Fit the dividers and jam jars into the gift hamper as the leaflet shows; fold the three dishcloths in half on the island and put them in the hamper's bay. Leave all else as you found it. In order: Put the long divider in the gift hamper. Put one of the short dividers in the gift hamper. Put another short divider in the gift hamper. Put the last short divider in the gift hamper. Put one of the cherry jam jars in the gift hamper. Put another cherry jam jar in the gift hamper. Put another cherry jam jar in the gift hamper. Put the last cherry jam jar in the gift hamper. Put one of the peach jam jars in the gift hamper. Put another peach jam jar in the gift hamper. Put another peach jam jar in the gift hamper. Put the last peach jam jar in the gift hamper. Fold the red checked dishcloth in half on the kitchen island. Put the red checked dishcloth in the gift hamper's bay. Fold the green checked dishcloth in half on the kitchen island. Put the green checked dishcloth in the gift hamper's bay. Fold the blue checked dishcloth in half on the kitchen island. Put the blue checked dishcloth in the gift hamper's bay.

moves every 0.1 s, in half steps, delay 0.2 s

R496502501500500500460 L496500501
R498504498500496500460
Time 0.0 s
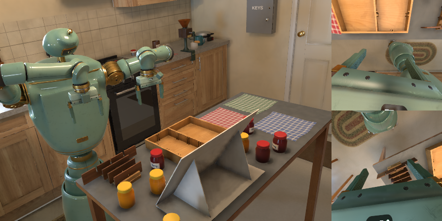C524 R402626524499600499587501550110e339562489 L469630570500600501413500450110e490587637

R498506498500490500460 L494500501
R501512494500482498460
R506518489500474498500
R512522486500468500500
R512524486500466500500
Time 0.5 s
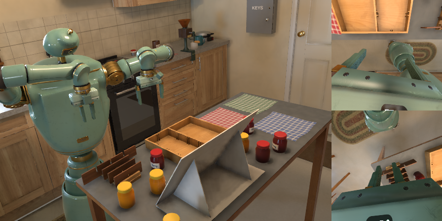C524 R404629523500600499580500561030e340566488 L468630570500600501413500450110e490587637

R512524486500466500500
R510522486500468500500
R512522488500468498500
R512522488500466498500
R510522486498466500500
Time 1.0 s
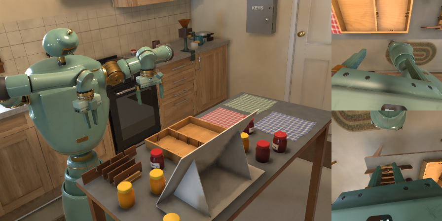C524 R408635519500600500555500584030e343574485 L469630570499600501413500450110e489587638

R510522486498466500500
R510522486500466498500
R510522486500466498500e516542496
R510522484500468500500
R510524486500468500500
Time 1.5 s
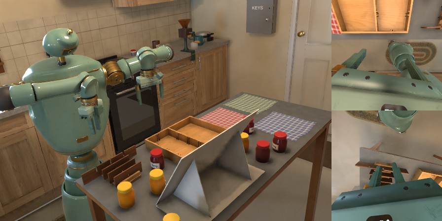C524 R411640515500600500529500596030e345584483 L469630570499600501413500450110e489587638

R510522486500466498500
R510522488500466498500
R510522486500466500500
R510522486498466500500
R510522486498466498500
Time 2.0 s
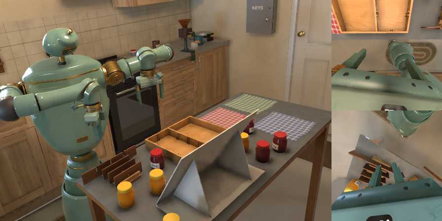C524 R415645512500600500498500600030e347593482 L469630570499600501413500450110e489587638

R510522486500468498500
R512522486500468500500
R512522486500466500500
R510524488500466500500
R510524486500466498500
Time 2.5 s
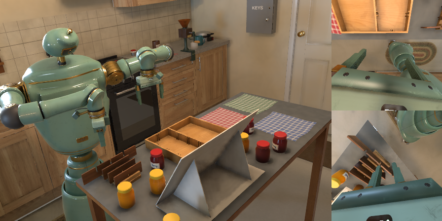C524 R419651507500600500465500594030e349601483 L469630570499600501413500450110e489587638

R510522486500468498500e513536508
R510522486500468498500
R510522486500466498500
R510522486498466498500
R509518491498472500500
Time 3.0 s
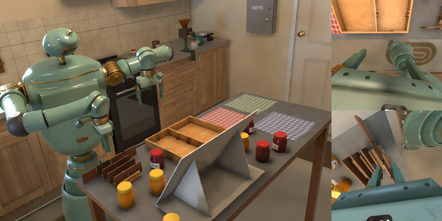C524 R422656504500600501441500580030e351609484 L469630570499600501413500450110e489587638

R505514493500480500500
R501508496500488500500
hold
hold
hold
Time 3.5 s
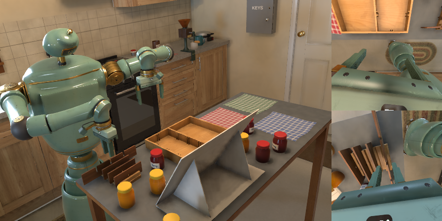C524 R424659502500600500428500569030e352613485 L469630570499600501413500450110e489587638

hold
hold
R494502501
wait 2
R496502501
R496508501
R498516500
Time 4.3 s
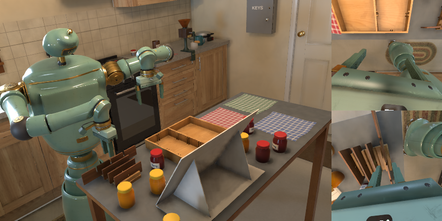C524 R423659502500600500428500570030e352613485 L469630570499600501413500450110e489587638

R498526500500500498500
R498534500
R498536500
R498536500
R498530500
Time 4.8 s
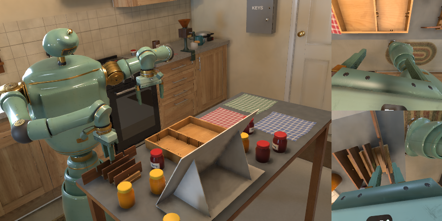C524 R423666502500600500428500570030e352618486 L469630570499600501413500450110e489587638

R496522501
hold
R496504501
hold
hold
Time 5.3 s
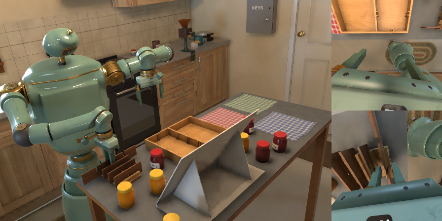C524 R423671502500600500428500570030e351621486 L469630570499600501413500450110e489587638

R498500500500500500470
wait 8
R498502500
hold
hold
hold
hold
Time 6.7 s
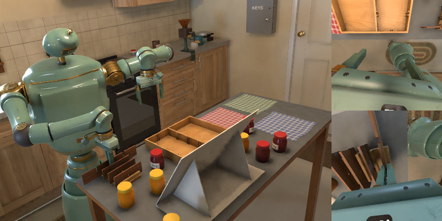C524 R424671502500600500428500570004e351621486 L469630570499600501413500450110e489587638

R498490502
R498474502
R498454502
R496440501
R496436501500502500500e510456499
R494440503500506500500e510458500
R492456503500514500500
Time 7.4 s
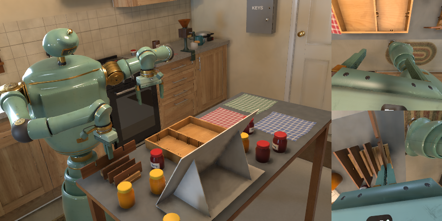C524 R424660502501600500428500570004e352612485 L469630570499600501413500450110e489587638

R490470503500522500500
R488486502500528500500
R486492504500532500500
R486494504500536500500
R486494504500536500500
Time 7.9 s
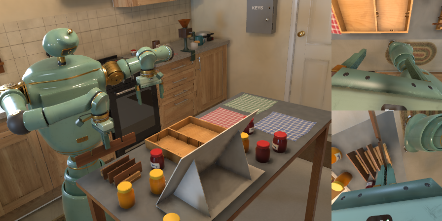C524 R422651503500600499444501583004e351605483 L469630570499600501413500450110e489587638

R486496504500534500500
R486496504502534500500
R484494504502534500500
R484494504500534500500
R486494502500536500500
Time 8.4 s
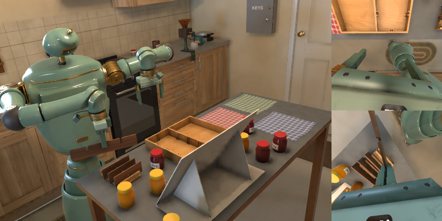C524 R419649504500600500474500597004e348600482 L469630570499600501413500450110e489587638

R486496504500536502500
R486496504500534500500e502488502
R486496504500534500500
R486494504502534500500
R486494504500534500500
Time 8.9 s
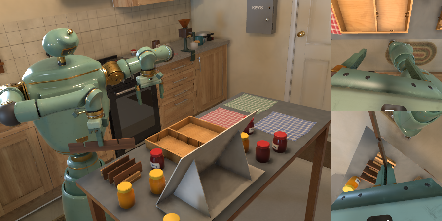C524 R416648505500600499506501600004e346595481 L469630570499600501413500450110e489587638

R486496504500534500500
R484496502500534500500
R484494504502536500500
R486494504500534500500
R486496504500534500500
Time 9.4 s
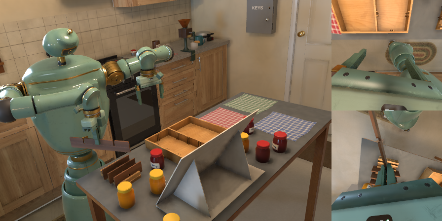C524 R413646505500600500538500593004e344590481 L469630570499600501413500450110e489587638

R486496504500534500500
R486494502500536500500
R486494504500534500500
R484496504500534500500
R486494504500534500500
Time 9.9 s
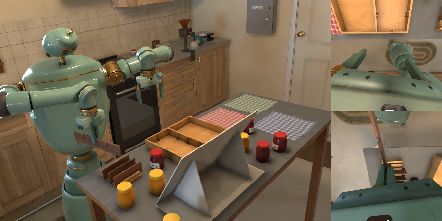C524 R410645506500600499565501576004e341584481 L469630570499600501413500450110e489587638

R486494504500534500500
R486496504500534500500e498490502
R488498504502526500500e500494502
R492498501502518500500
R494498501
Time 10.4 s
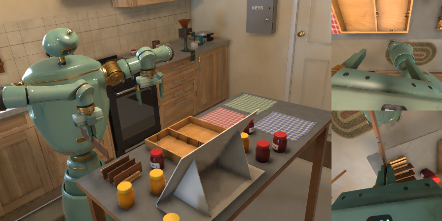C524 R408644507500600499584501555004e339580481 L469630570499600501413500450110e489587638

hold
hold
hold
B501502501
B504507504
B508514508
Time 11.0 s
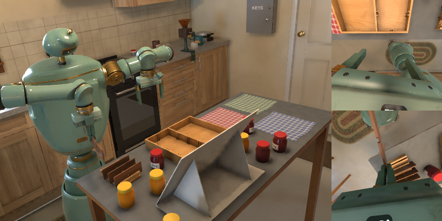C524 R407643507500600500586500550004e339579481 L469630570499600501413500450110e490587638

B512522512
B516529516
B520535519
B523541522
B525545525
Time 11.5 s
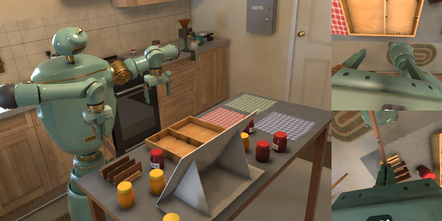C524 R422643510500600500584500554004e357579481 L481630576500600501416500446110e501586644

B526547526
B526548527
B526549527
B525547526
B523544524
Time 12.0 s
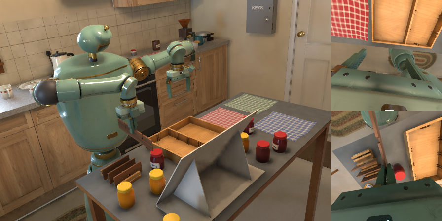C524 R458643518500600500579500562004e397579483 L510630589500600501421500438110e524587660

R501494520496500499500 B521541524
B519536521
B516529517
B512522512
B508515508
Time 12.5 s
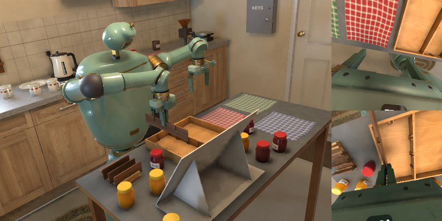C524 R489643529500600499573501568004e430577490 L535631603499600500426500432110e540589676

B504507504
hold
hold
L496498503
hold
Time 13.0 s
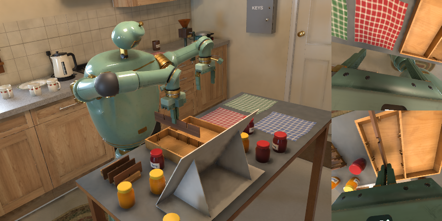C524 R496643531500600499572501569004e436577491 L540631607499600501428500431110e544589679

hold
hold
R496510501
R498520502
R500536502
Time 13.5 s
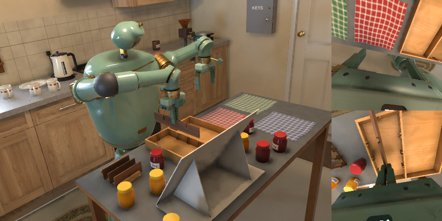C524 R496643531500600499572500569004e436578491 L540630607499600501428500431110e544589679

R502546502
R500552502502500500500
R500550502
R500540502
R498526502
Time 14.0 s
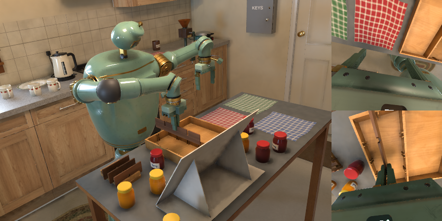C524 R496654531500600500572500569004e438585490 L540631607499600501428500431110e544589679

R499514504
hold
hold
hold
hold
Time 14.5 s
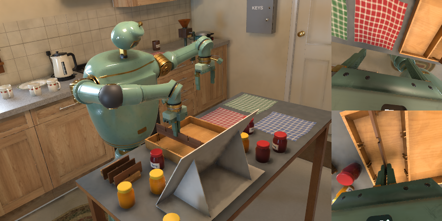C524 R497659531500600500572500569004e439588490 L540631607499600501428500431110e544589679

R498500500500502500500
R498498502
hold
hold
R498500502
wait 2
R498502502
R498504500
R498506498
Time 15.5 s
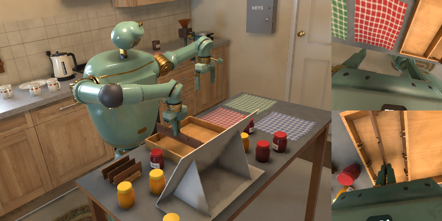C524 R497659531500600500573500569004e439588490 L540631607499600501428500431110e544589679

R500506498
R500506498498498498500
hold
hold
hold
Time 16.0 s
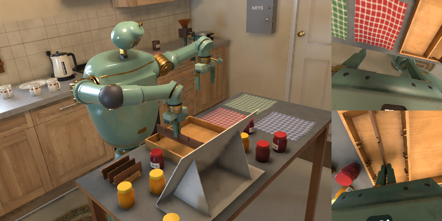C524 R497660530501600499572500569004e439589490 L540631607499600501428500431110e544589679

R498502502
R496504503
R496506503
R496508503
R498510502
R498512502
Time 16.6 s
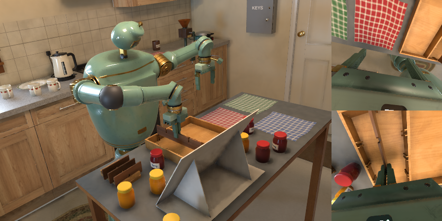C524 R497661530500600499572500569004e439589489 L540630607499600501428500431110e544589679

R498512502
R498510502
R498510502
R498512502
R498512502
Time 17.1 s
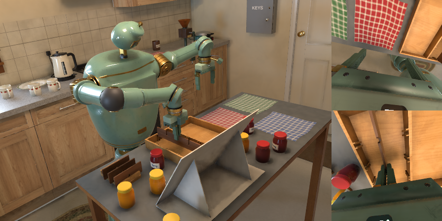C524 R497664530500600499572500569004e439591489 L540630607499600501428500431110e544589679

R498510502
R496510503
R496512503
R498512500
R498510500
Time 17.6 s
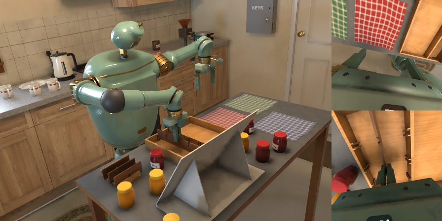C524 R497667530501600499572500569004e440593489 L540631607499600501428500431110e544589679

R498510502
R498512502
R498512502
R498510502
R498508502
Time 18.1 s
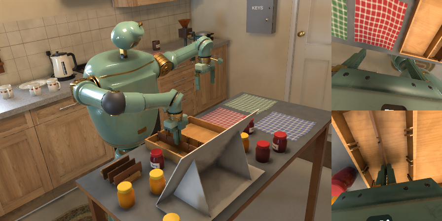C524 R497670530500600499572500569004e440595489 L540631607499600501428500431110e544589679

R498506502
R498500502
hold
hold
hold
hold
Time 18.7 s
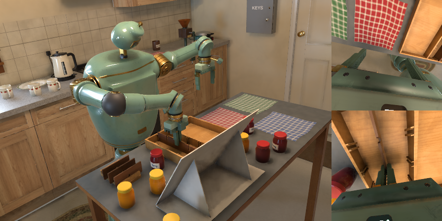C524 R497671530500600499572500569004e440595489 L540630607499600501428500431110e544589679

hold
hold
R498504502
R498508502
R498510502
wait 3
R498508502
hold
hold
R498506502500500500526
hold
R498504502
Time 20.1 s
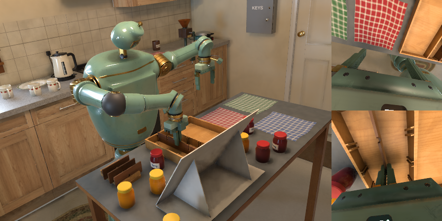C524 R497671530500600499572500569009e440596490 L540630607499600501428500431110e544589679

hold
R496498503
hold
hold
R498484500
R496466501
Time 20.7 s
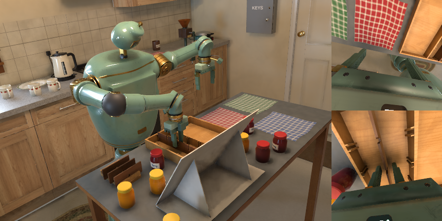C524 R497671530500600499572500569030e440596490 L540630607499600501428500431110e544589679

R492448499500496500500
R485440496500490500500
R474444488500480500500
R463456481502472500500
R456468478502468502500
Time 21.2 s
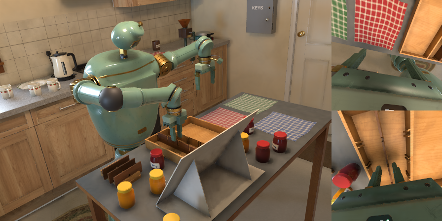C524 R494658529501600499567500575030e436587488 L540631607499600501428500431110e544589679

R454474479500466502500
R452482477498466500500
R448490476498466500500
R444496474500466502500
R442500474500466502500
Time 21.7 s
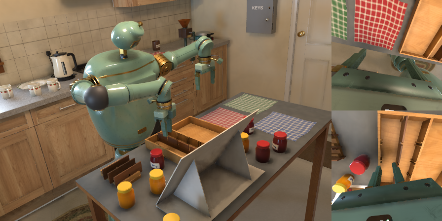C524 R482652523501600500541500591030e423586481 L540631607499600501428500431110e544589679

R444502474500466500500
R444502474500466500500
R444502474498466502500
R444502474498466502500e443526484
R442502474498466500500e439530487
